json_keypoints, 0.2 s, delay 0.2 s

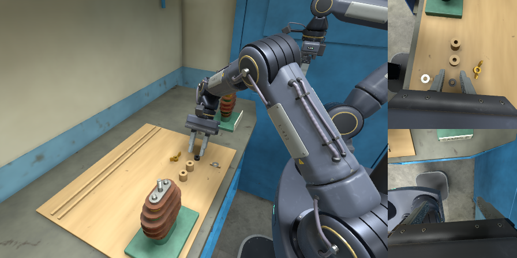R 199 -321 288, 0 0 -100, 0 -100 0, 110. L 467 -7 67, 0 51 -86, 100 -1 0, 34. Base. Camera 250 502 534, 34 -76 -56, -91 -42 2
{"right": {"points": [199.4, -321.4, 408.2, 199.3, -256.4, 288.2, 199.2, -386.4, 288.1]}, "left": {"points": [467.3, -67.9, 170.3, 494.3, -7.5, 66.7, 440.5, -7.1, 66.8]}, "base": [0.0, 0.0, 0.000]}

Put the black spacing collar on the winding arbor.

{"right": {"points": [199.2, -321.3, 408.2, 199.1, -256.2, 288.2, 199.1, -386.2, 288.2]}, "left": {"points": [469.7, -86.6, 164.7, 497.1, -26.5, 61.0, 443.3, -26.0, 61.0]}, "base": [0.1, 0.0, 0.000]}
